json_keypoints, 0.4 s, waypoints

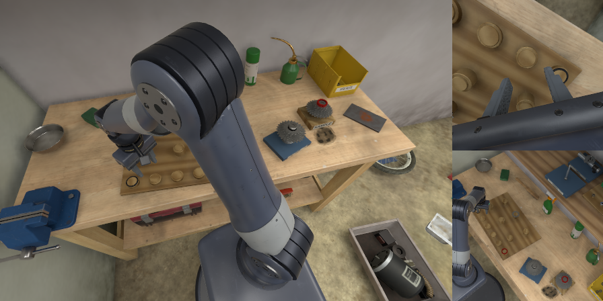R 410 277 94, 0 0 -100, -64 77 0, 51. Camera 10 133 668, 55 -17 -82, -30 -95 0
{"arm": {"points": [409.9, 277.0, 214.0, 432.9, 249.2, 94.1, 387.1, 304.0, 93.9]}}

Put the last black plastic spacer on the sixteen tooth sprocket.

{"arm": {"points": [408.8, 342.3, 185.9, 433.8, 317.7, 65.7, 384.0, 368.8, 66.1]}}
